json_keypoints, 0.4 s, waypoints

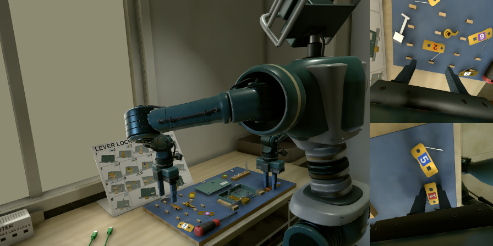R 290 -171 30, 0 0 -100, -100 -4 0, 26. L 456 261 85, 0 -1 -100, -100 2 0, 69. Base. Camera -350 806 550, 76 -62 -19, -64 -77 -7
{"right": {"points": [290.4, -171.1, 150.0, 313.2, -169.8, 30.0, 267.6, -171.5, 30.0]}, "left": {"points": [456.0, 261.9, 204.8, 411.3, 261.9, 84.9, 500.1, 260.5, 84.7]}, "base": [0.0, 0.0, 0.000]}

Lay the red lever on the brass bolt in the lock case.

{"right": {"points": [291.2, -170.2, 167.0, 309.1, -169.1, 47.0, 272.6, -170.4, 47.1]}, "left": {"points": [456.1, 261.7, 204.7, 411.4, 262.0, 84.9, 500.2, 260.3, 84.6]}, "base": [-0.5, 0.4, 0.000]}
